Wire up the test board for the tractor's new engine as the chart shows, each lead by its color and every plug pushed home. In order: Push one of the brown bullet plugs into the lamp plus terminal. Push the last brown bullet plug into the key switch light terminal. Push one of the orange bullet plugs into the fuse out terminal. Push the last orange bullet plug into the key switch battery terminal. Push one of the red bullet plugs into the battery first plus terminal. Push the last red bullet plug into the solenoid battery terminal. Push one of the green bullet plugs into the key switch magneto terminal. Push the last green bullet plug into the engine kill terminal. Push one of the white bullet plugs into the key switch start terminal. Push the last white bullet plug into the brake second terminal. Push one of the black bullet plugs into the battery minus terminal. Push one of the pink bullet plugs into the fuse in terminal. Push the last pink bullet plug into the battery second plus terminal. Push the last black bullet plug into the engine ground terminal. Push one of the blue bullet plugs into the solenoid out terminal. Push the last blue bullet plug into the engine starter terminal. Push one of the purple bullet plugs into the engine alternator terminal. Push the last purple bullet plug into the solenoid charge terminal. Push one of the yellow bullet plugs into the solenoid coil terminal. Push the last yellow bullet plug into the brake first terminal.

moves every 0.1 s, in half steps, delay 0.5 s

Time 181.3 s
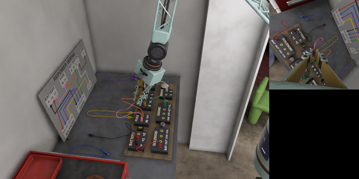C538 R494706489468594512441470575013e548512465

R502522469475512539500
R501526474475514539500
R500530480476512537500
R500532484478512533500
R499534490478512533500
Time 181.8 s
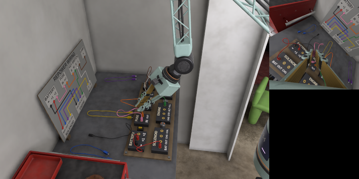C538 R497708476439579507468467589013e543521472

R499538492480510531500
R499540494484510530500
R499544494483510528500
R500548496485510528500
R502554498487508526500
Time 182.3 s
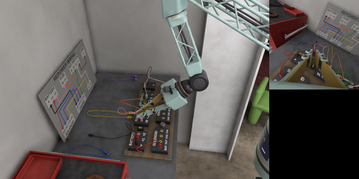C538 R497715469419558502489481597013e533551489

R502556498491508523500
R502554500494506519500
R502544500497504512500
R502524500
hold
